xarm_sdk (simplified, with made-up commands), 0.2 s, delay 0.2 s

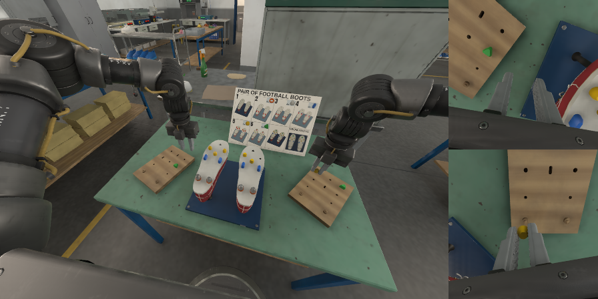R 520 -272 150, 0 0 -100, -45 -89 0, 14. L 552 239 155, 0 0 -100, -1 -100 0, 29. Base. Camera 130 12 591, 70 12 -71, 16 -99 0
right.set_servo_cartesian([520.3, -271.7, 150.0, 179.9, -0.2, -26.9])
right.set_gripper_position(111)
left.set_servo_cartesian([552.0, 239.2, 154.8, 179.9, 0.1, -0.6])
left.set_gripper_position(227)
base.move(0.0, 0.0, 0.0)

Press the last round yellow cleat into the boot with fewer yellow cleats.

right.set_servo_cartesian([529.2, -171.1, 182.8, 180.3, -0.1, -14.4])
right.set_gripper_position(3)
left.set_servo_cartesian([547.0, 295.1, 100.6, 179.8, 0.2, 3.2])
